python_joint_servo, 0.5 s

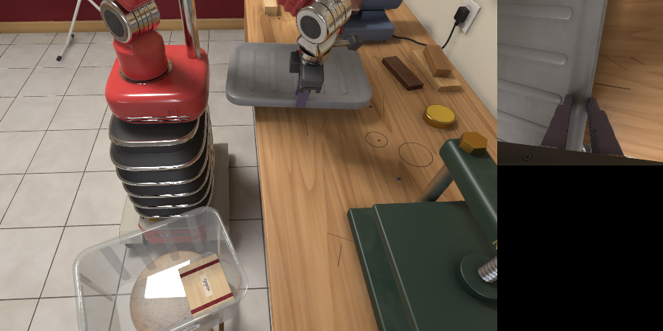R joints -51 29 90 16 73 -40, 310 472 932, -31 2 -95, 95 -8 -31, 24. Camera 968 302 1470, -63 3 -78, 5 100 1
arm.servo_j([-0.894, 0.501, 1.569, 0.273, 1.270, -0.703])
arm.gripper.move(0.024)

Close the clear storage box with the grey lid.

arm.servo_j([-0.771, 0.400, 1.721, 0.330, 1.178, -0.533])
arm.gripper.move(0.000)
